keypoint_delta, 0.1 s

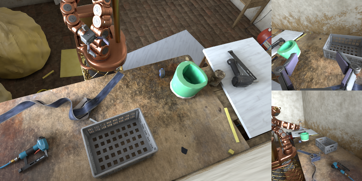R -154 749 687, 75 32 -58, -64 14 -75, 96. Camera 1236, 4 87 50, 100 -4 0

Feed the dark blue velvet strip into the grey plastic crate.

R500500500474506470526494530
